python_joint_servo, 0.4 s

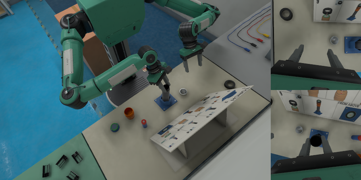R joints 78 26 -77 112 -118 88 57, 573 -10 148, 38 18 -91, 43 -90 0, 33. L joints 52 44 -50 126 -129 101 56, 543 199 120, 42 -5 -91, -11 -99 0, 73. Torso joints 581. Base. Camera 946 -290 868, -52 17 -84, 51 85 -15
right.servo_j([1.360, 0.454, -1.337, 1.953, -2.066, 1.529, 0.990])
right.gripper.move(0.033)
left.servo_j([0.899, 0.773, -0.867, 2.202, -2.247, 1.759, 0.974])
left.gripper.move(0.073)
torso.move(0.581)
base.move(0.000, 0.000, 0.000)

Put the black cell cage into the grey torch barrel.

right.servo_j([1.360, 0.454, -1.337, 1.951, -2.065, 1.530, 0.989])
right.gripper.move(0.053)
